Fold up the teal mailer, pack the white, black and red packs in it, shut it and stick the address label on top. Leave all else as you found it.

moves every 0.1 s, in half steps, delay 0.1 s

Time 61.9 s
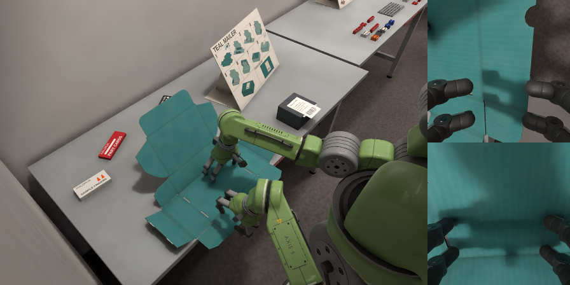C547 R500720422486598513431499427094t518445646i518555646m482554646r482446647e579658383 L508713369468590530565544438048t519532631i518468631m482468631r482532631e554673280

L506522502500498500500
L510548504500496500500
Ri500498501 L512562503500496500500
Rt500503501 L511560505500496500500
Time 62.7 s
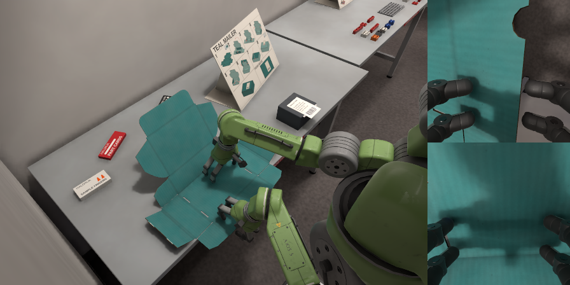C547 R500720422486598513431500428094t518445646i518555646m482554646r482446647e579658383 L508726372467590529567544440048t519532631i518468631m482468631r482532631e553676283

Rt500503501 L487474513
Rt500504501 L493464507
L494458506
Ri500497501 L489456510r500498500
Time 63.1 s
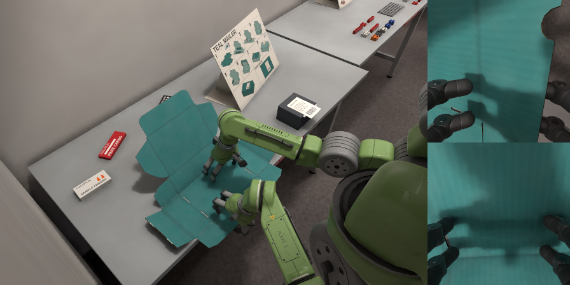C547 R500719422486598513431499428094t518445647i518555647m482554646r482446647e579658383 L505720375467590529567544440049t519533632i518468631m482468631r482534631e552675285

L485458516r500497499
R506522499501498498500 L478458524t500497498r500496499
L473462528
Rt500504500i500496500 L468468532r500495499
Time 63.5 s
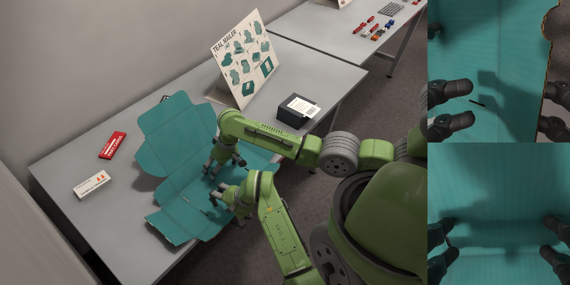C547 R500719422486598513431500428094t519445647i518555647m482554646r482446647e579658383 L502713378467590529567544440050t519534631i518468631m482468631r482534631e550674291

L467478534t499496498r500495498
Rt500504500 L464484534t499496498r500494498
Ri500495501 L464492534t500495498
L467500534t500495498
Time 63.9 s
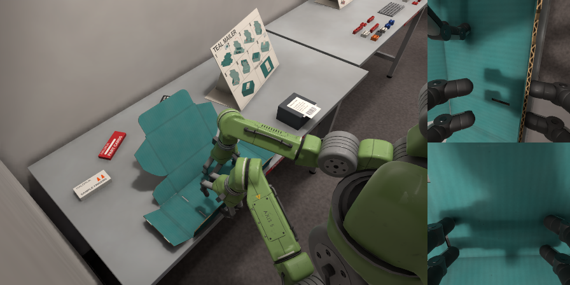C547 R500720422486598513431500428093t518446646i518555646m482554646r482446647e579658383 L495709384467590529567544440049t518533631i518468631m482468631r482531630e546673300

L472508530t500495499
L475512524
Ri500494502 L479514518t500496500r500499500
Rt500502501 L484512514r500501501
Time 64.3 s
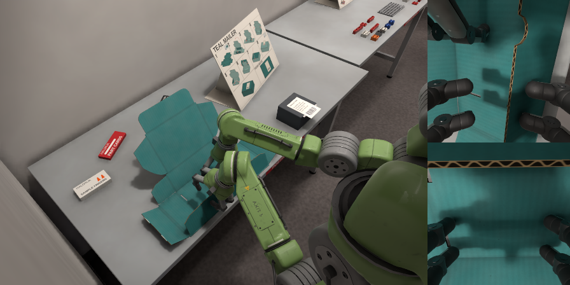C547 R500720422486598513431500428093t518447646i518555646m482554646r482446647e579658383 L489711389467590529567544440048t518532630i518468631m482468631r482529630e543673305

L490510508t500497501r500503501
hold
Ri500494501 Lt501498501
Lt501499501
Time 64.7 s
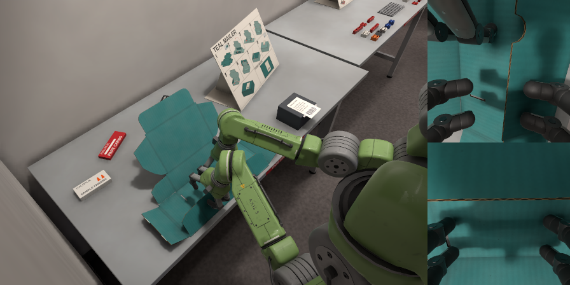C547 R500720422486598513431499428092t518447647i518555647m482554646r482446647e579658383 L487712391467590529567544440046t518530630i518468631m482468631r482531630e543673306

Rt500501500
Lt501500501
R507518497i500494500
Lt500500501
hold
Ri500494501 L502502501t500501502
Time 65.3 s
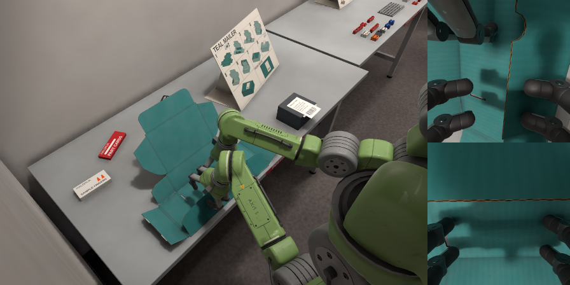C547 R500720422486598513431500428093t518446646i518554646m482554646r482446647e579658383 L487712391467590529567544440046t519530631i518468631m482468631r482531630e543673306

L508496495
L517488487t500501501
L528486478
L534488472t499501500
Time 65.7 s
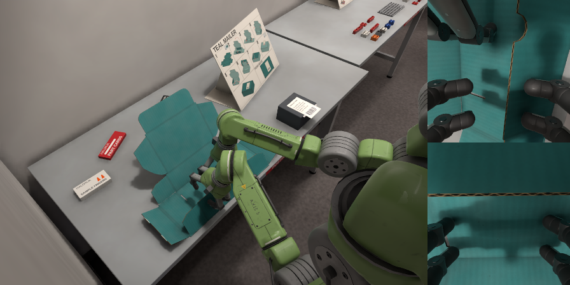C547 R500720422486598513431500428093t518446646i518554646m482554646r482446647e579658383 L490710388467590530567544440047t519531632i518468631m482468631r482531630e544673303

L535494470
Ri500494502 L530500474
L526504478
L522504481
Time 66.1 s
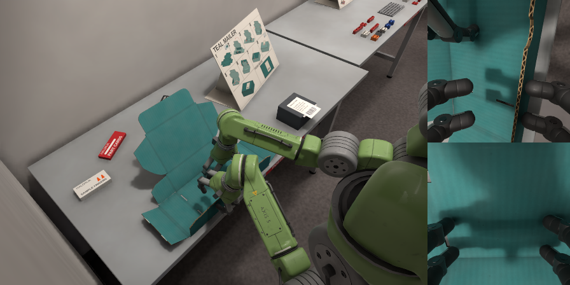C547 R500720422486598513431499428093t518446647i518554646m482554646r482446647e579658383 L496709383467590529567544440048t518532632i518468631m482468631r482531630e548673297

Rt501502501 L526490478
L530474474t500500499
L522476481
L510490492
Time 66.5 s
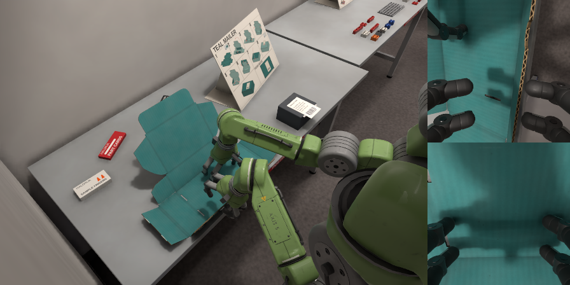C547 R500720422486598513431499427092t519446647i518554647m482554646r482446647e579658383 L501706379467590530567544440048t518532631i518468631m482468631r482531630e550672292

hold
Rt500502500 L502500501
hold
hold
Ri500494500 L486472496488500485500e483488541
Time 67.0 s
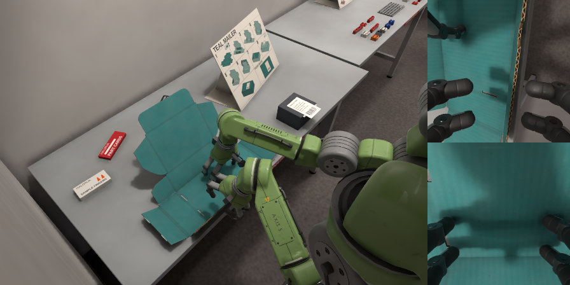C547 R500720422486598512431499427092t519446647i518554647m482554646r482446647e579658383 L502705378467590529567544440048t518532631i518468631m482468631r482531630e550672292

Re505506496 L469444492476500471500e459464580
L442442487469500455500
L423462475472502442500
L401480454499506438500
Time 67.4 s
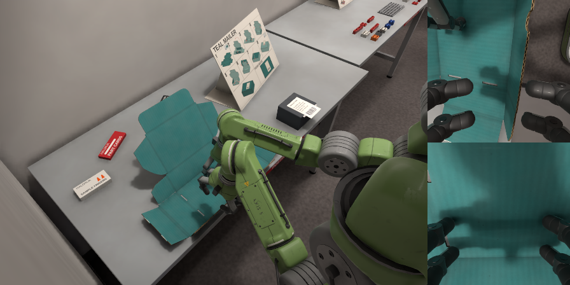C547 R500720422486598513431500427092t518446647i518554646m482554646r482446647e579658383 L492696375496599512575511435048t518532631i518468631m482468631r482531631e538660309

Ri500494501 L389496439531504439500e410472504
L403520436557496444500e426504472
Rt500501500 L427534447566484447500e441518458
Re504506498 L455544462570474449500e465536454
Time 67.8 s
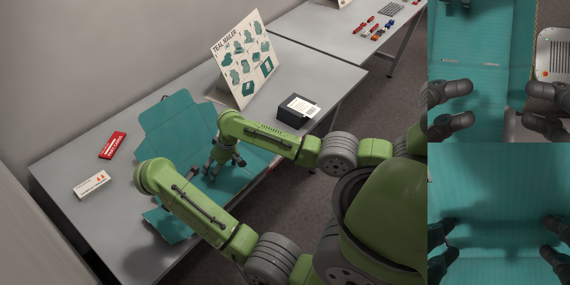C547 R500720422486598513431500427092t519446647i518554646m482554646r482446647e579658383 L475698365532587538577500436048t518532631i518468631m482468631r482531631e522658306

L476550475568468453500
Ri500495502 L491536487547476471500
Rt500502501 L499514497519488488500
hold
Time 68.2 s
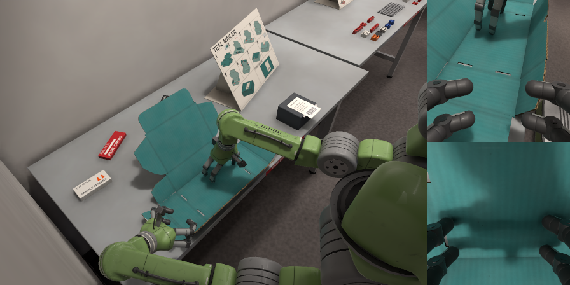C547 R500720422486598512431499427092t518445646i518553646m482554646r482446647e579658383 L470705361542554573587500450048t518532631i518468631m482468631r482531631e519664300

hold
hold
hold
Rt500502500 L503500502
L505500503
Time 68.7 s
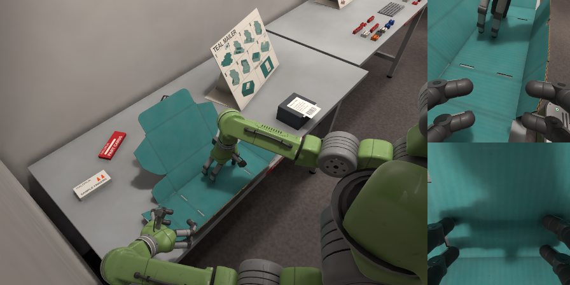C547 R500720422486598513431499427092t518445647i518554647m482554646r482446647e579658383 L470705361541554573587500451048t518532631i518468631m482468631r482531631e519664300

hold
Ri500496501
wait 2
Lt500502501i500498501m500498501r500503502
Lt500516507i500483508m500483508r500517509
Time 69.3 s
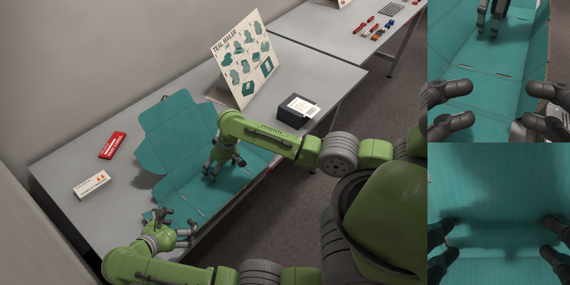C547 R500720422486598512431499427092t518446646i518554647m482554646r482446647e579658383 L470705361541554573587500451051t518534632i518467632m482467632r482533632e520664300

Lt500541508i500457510m500457510r500543510
Lt500556498i500441499m500441499r500559499
Lt500548490i500451491m500450491r500550490
Li500469487m500469487r500531487
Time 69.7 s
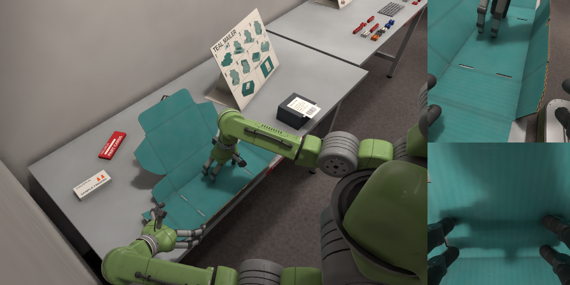C547 R500720422486598512431499427092t518446646i518554647m482554646r482446647e579658383 L470705361541554573587500451126t518589634i518411636m482411636r482589636e520664300

Ri500496501 Lt500512493i500487492r500513492
hold
hold
R506520499 L496524514500504500500
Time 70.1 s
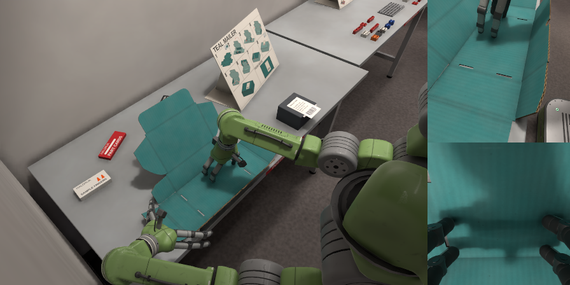C547 R500720422486598512431499427092t518446646i518554647m482554646r482446647e579658383 L470705361541554573587500451126t518600627i518399629m482398629r482602629e520664300

R506524499t501503501i500497501 L489546529500508500500
L484550537500508500500
L477538540502506501500
L470524540502504501500
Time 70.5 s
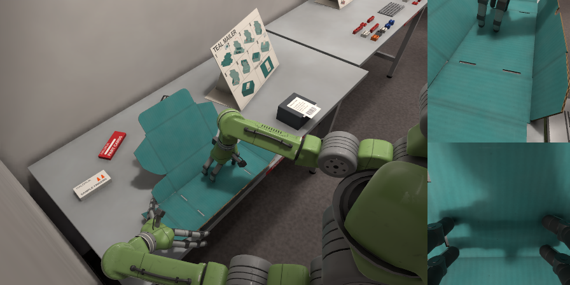C547 R500720422486598512432499427092t519445647i518554647m482554646r482446647e579658383 L466715369546553571584500445126t518600627i518399630m482398629r482602628e511666304

L464510541502502501500
Ri500497500 L463504543
Rt500503500 L465504544503502499500
L480504539501514498500t501500500
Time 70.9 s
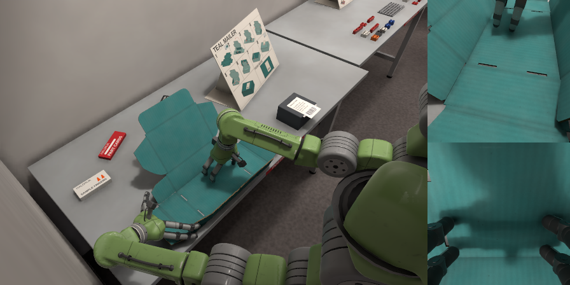C547 R500720422486598513432500427092t519446647i518554646m482554646r482446647e579658383 L460716376548552571583500444126t518601627i518399630m482398629r482602628e500662310

Ri500497501 L498502534500526500500
Rt499503501 L516500527498526503500
Rt499504501i500498502 L528500520497520505500
L537500512494510506500t500501500
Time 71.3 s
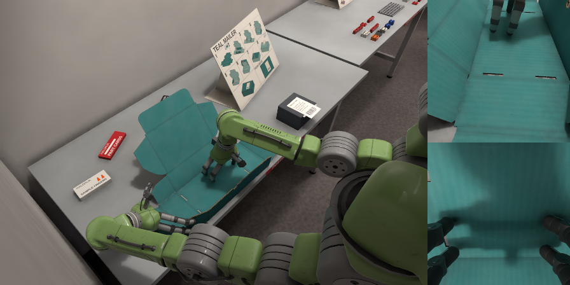C547 R500720422486598513431500427093t519445647i518554646m482554646r482446647e579658383 L463716382559553561571501430126t519601627i518399629m482398629r482602628e492656316

L539498510494502506500
Ri500498502 L542500505495500504500i500499499
L543504506493502503500t500499500
L546506506493502503500
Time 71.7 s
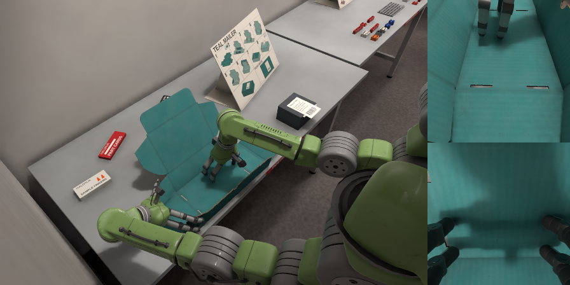C547 R500720422486598512431499428092t518445647i518554647m482554646r482446647e579658383 L469715382557557560572502430126t519602627i518396627m482398629r482602628e501660315

L545508507
R507524500 L533510504494502498500i500502502
L518510505
Ri500499501
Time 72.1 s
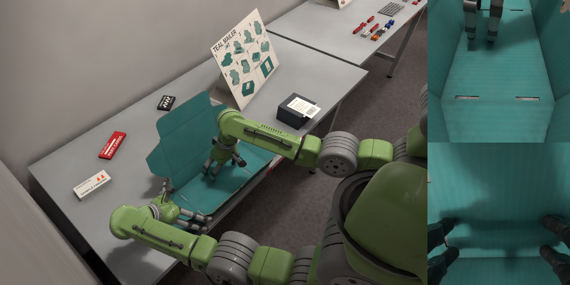C547 R500720422486598512431499428092t518446647i518554647m482554646r482446647e579658383 L474716383556559558571501430126t519600627i518396627m482398629r482602628e507662314

Lt499501500i500503502
hold
Lt500495506i500505505m500506505r500495505
Lt500483515i500510509m500514511r500488510
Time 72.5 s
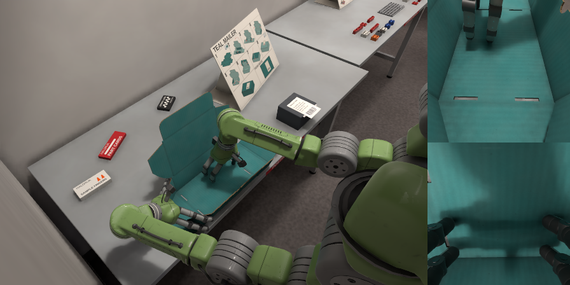C547 R500720422486598512431499428092t518446647i518554647m482554646r482446647e579658383 L474716383556559558571501430126t518600630i518397629m482400631r482601630e507662314

Ri500499501 Lt501480516i500510509m500518512r500489509
Rt500504500 Lt501477515i500510508m500519511
Lt501480511m500515508
Lt500491505i500506504m500513505
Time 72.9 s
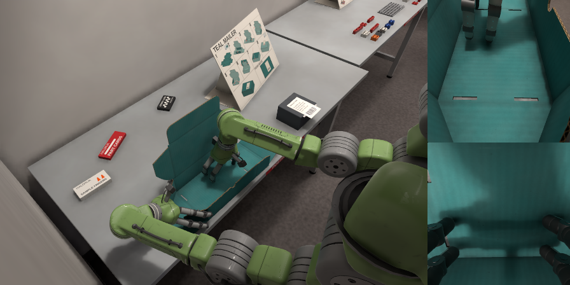C547 R500720422486598512431499427092t518446646i518554647m482554646r482446647e579658383 L474716383557559557571500429126t519579645i518406636m482420643r482591638e506662315

Lt499505497i500505504m500511503
Lt499512492i500506504m500512504
Lt499511492i500506504m500516505
hold
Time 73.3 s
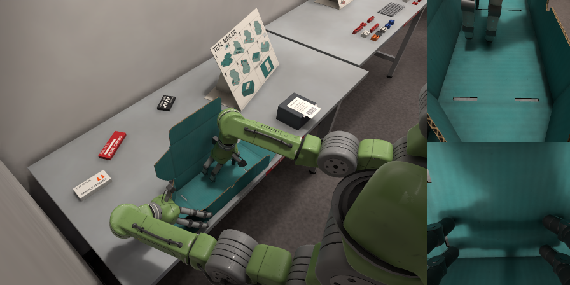C547 R500720422486598512431499427092t518446646i518555647m482554646r482446647e579658383 L474716383557559558571501430126t518590638i518410639m482426645r482591638e506662315

Rt500503501 Lt500502499i500504503m500511503r500497502
Li500505503m500512503r500495504
Li500505503m500514503r500494504
Li500506504r500496502
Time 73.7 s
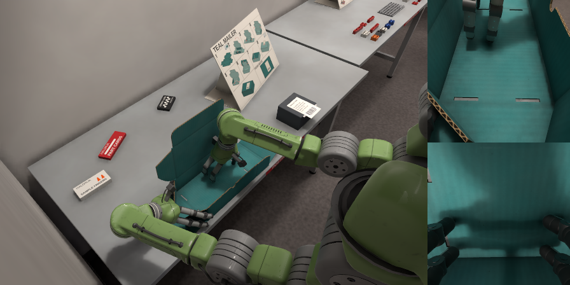C547 R500720422486598512431499427092t518446646i518555647m482554646r482446647e579658383 L474716383556559558571501430126t518591637i518412640m482428645r482588640e507662315

Rt500503501 Li500501500r500498500
Li500496497m500514503r500491504
Li500493495m500514503
Ri500498501 Li500493494r500488505
